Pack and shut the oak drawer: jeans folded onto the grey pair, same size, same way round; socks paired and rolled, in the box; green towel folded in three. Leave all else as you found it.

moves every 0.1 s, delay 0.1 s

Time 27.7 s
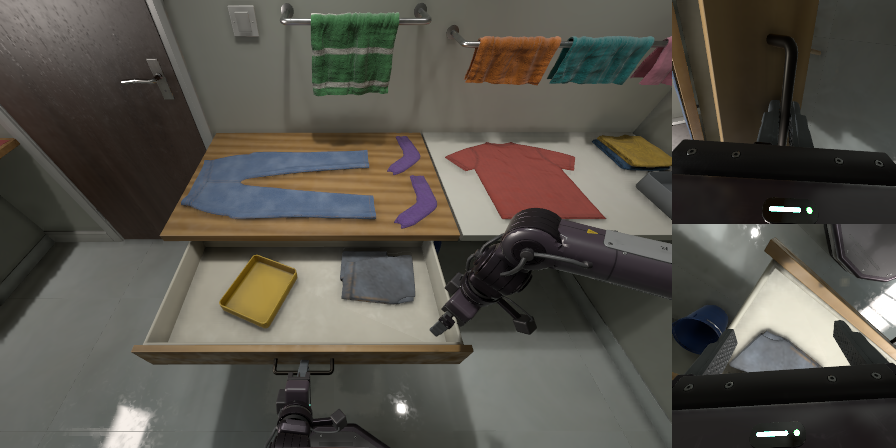C548 R562649318493599510423501436110e622554269 L480685299501557582500582443010e427614198 E500548

R479497521504508502500
R479496522504508502500
R479496522504508503500
R480496521504508503500
R480496521504509503500
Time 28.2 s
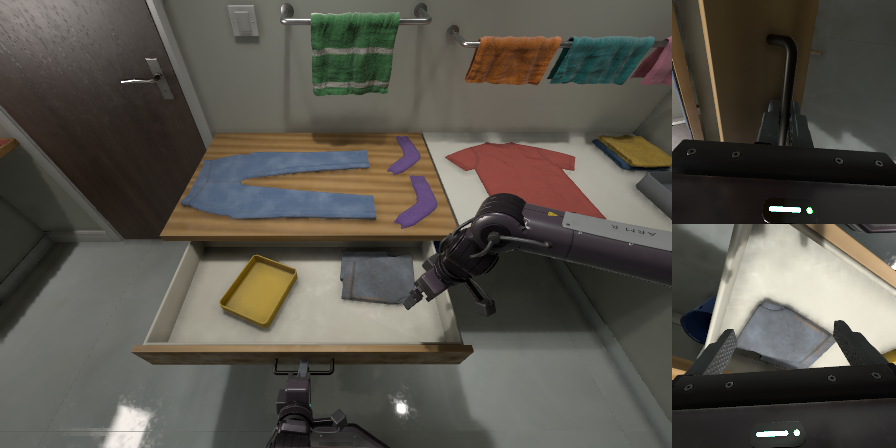C548 R550648333490598519413501450110e615556278 L480685299501557582500582443010e427614198 E500548

R479496521504509503500
R480496520503508502500e485500518
R487497512502505501500
hold
R500499498
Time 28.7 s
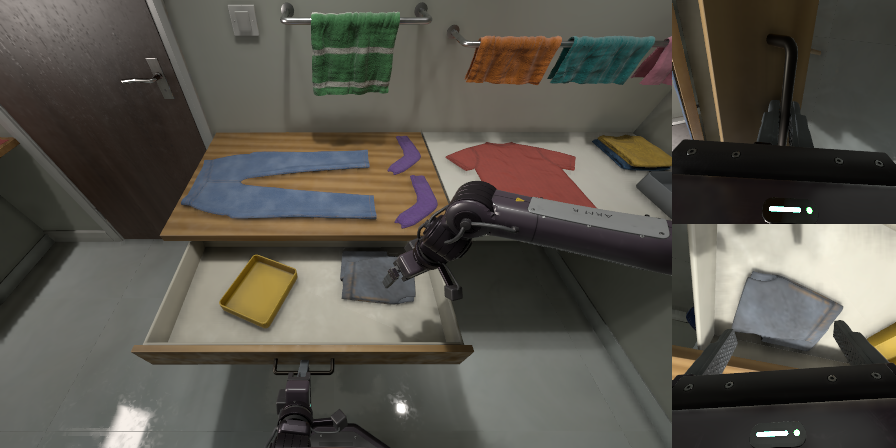C548 R544647340489597523409500459110e610556285 L481684299501557582500582443010e427614198 E500548

hold
hold
hold
R499498497
R498497496
hold
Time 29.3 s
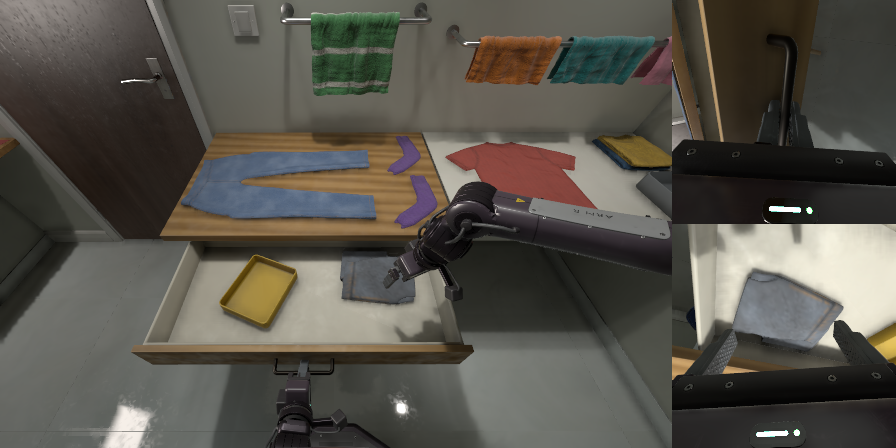C548 R544647339489597523409500459110e610556285 L480684299501557582500582443010e427614198 E500548

hold
hold
L498499495
L498499502
L498499509
L498499518
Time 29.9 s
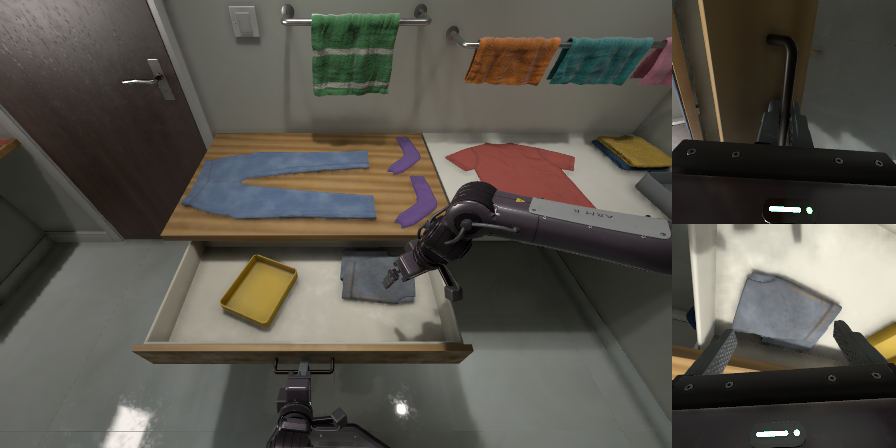C548 R544646340489597524409500459110e610556287 L481685301501558582500582442010e427615200 E500548

L497498528
L497498536
L497498539e504510523
L498498539e504510524
L498498539e506510524
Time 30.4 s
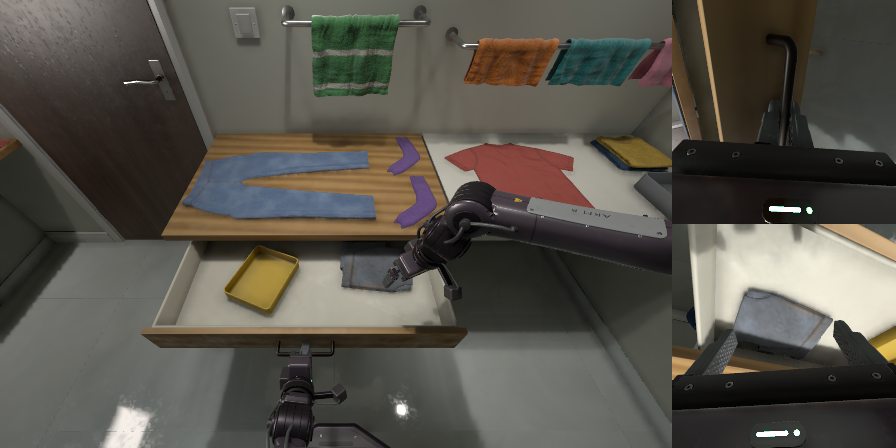C548 R544647341489597524409500459110e610557287 L481685314501558581500581442010e430619208 E500548

L498498538e507510523
L498498538e507509524
L498498539
L498498539
L498498538
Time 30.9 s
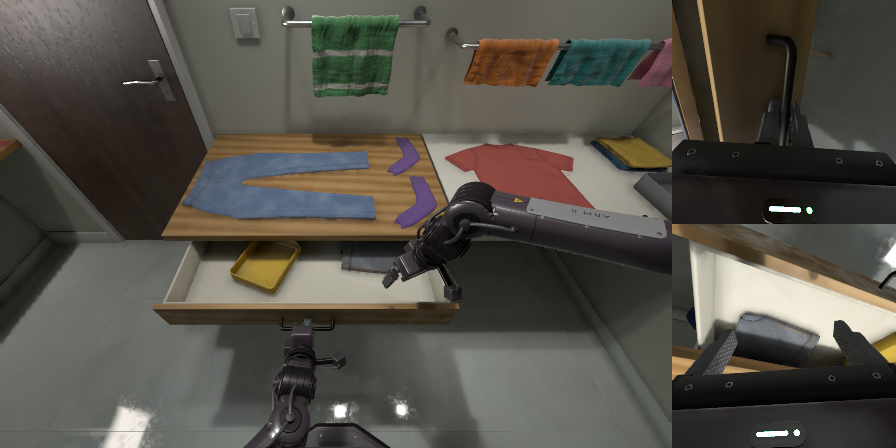C548 R544647341489597524409500459110e610557287 L481685330501558581500581442010e433623218 E500548

L498499538
L498499538
L498499538
L498499537e506504529
L498499537e505503530
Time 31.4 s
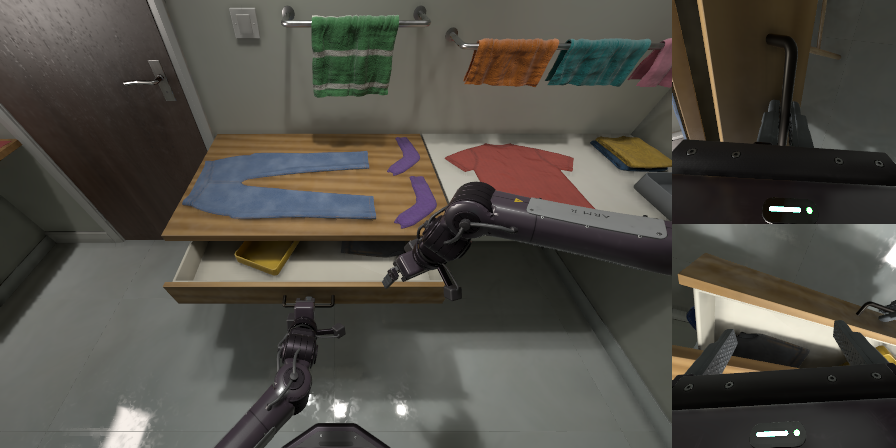C548 R544647341489597524409500459110e610557287 L481685346501558581500581442010e437625230 E500548

L499499537
L499499538
L499499537
L499499536
L499499536
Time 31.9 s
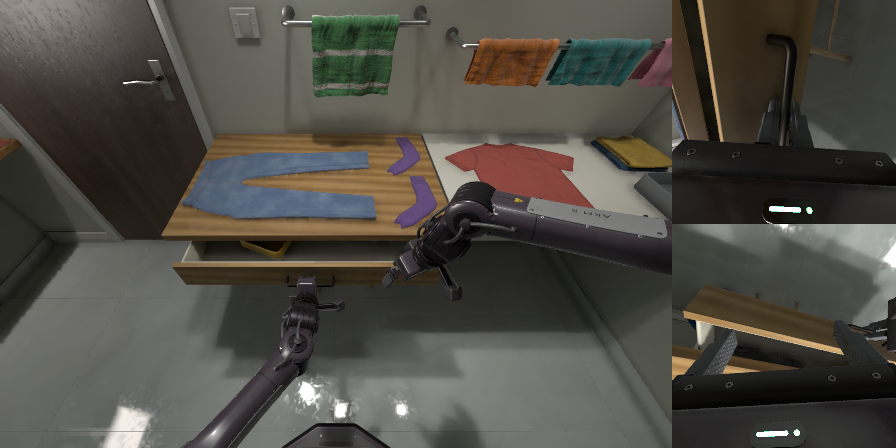C548 R544647341489597524409500459110e610556287 L481685362501558582500582442010e442625242 E500548

L499499537
L499499536e508494533
L499499534e507493532
L499499532e508492529
L499499529e508492527
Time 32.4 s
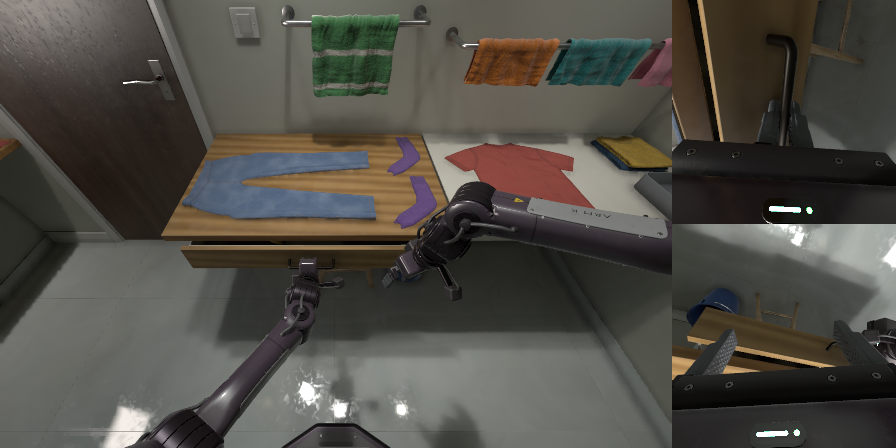C548 R544647341489597524409500459110e610556287 L481685377501558582500582442010e446623256 E500548

L499499526
L499499523
L500499520
L500499514
L500499509
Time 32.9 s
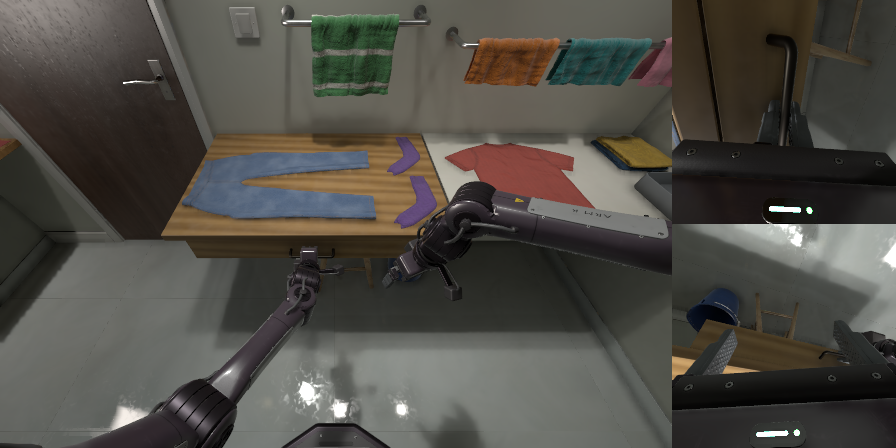C548 R544647340489597524409500459110e610556286 L481685385500558582499582442010e449620263 E500548

hold
hold
R503501502501498500497 L499499507501500500510
R507502503501497500494 L499499506
R508502503501497500500 L499499505
R507501503501497500493 L499499504500501500520
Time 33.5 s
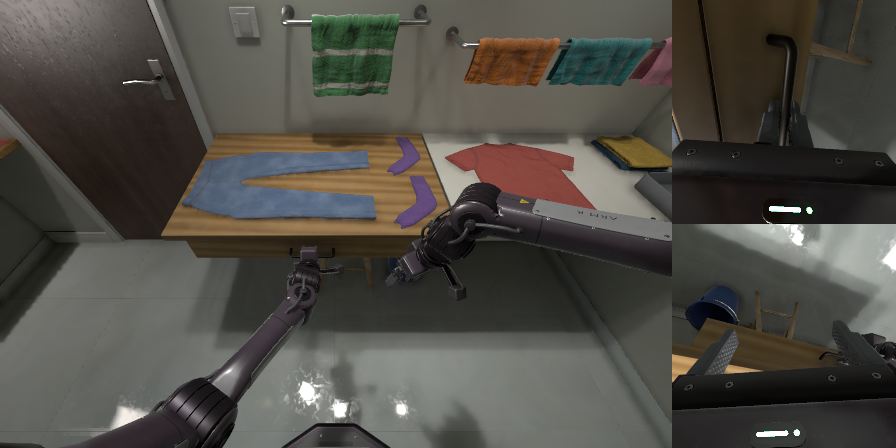C548 R547647341488596525411501455101e611556284 L481686384500558581500581442025e449620262 E500548

R508501503501497500500 L499497503
R507502503501497500497 L499493504502500500510
R507502502501497500500 L499491499
R508501501501497499496 L500485496503500500511
R508500501501497499500 L500484488
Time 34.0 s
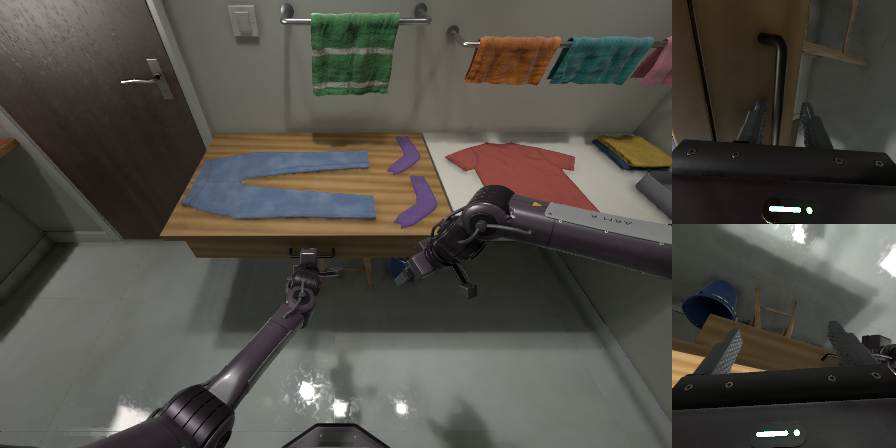C548 R551648342487596525413502451094e614556281 L481684381501558581499581442047e447621258 E500548

R507500502501497500497 L499484483501500500508
R507501503501497500500 L498487481
R507502503501497500497 L499487484e491503487
R507502503501497500500 L499489485496500500500
R508501503501497500497 L497490487491499500500
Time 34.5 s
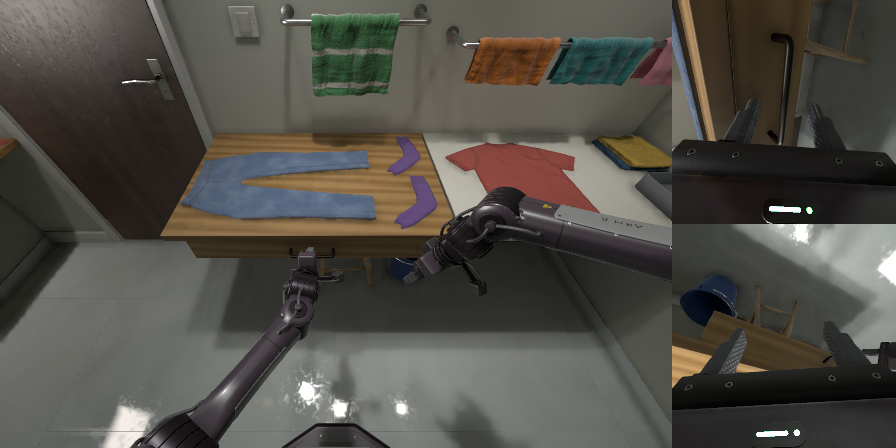C548 R555650344486596526416502446088e616557279 L480677373501559580499580441055e443624250 E500548

R508501502501497500500 L495490488490499499500
R508501502501497500496 L492491488490499499500
R507501502501497499500 L490491487490499500500
R507501502502496499497 L489491488490499500500
R507501503502496500500 L487491488489499499500
